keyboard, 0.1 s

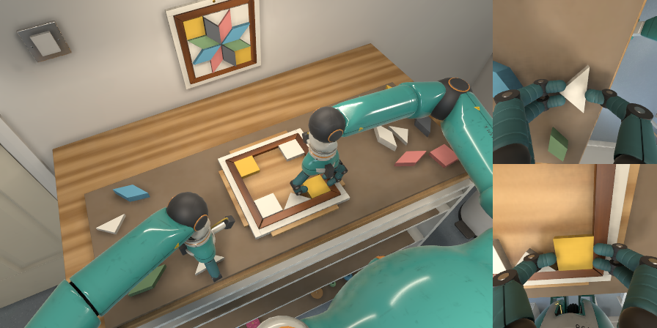R 135 749 468, 2 100 1, 92 -2 39, 50, tips 0 -34 131, 12 33 132, -12 33 132. L -136 760 281, 0 100 0, 50 0 -87, 25, tips 0 22 129, 12 -20 130, -12 -20 130. Base. Camera 778, -5 81 59, 100 6 0

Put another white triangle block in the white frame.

R> r4 w1 L> d1 r7 w1 x15 index 0 1 0
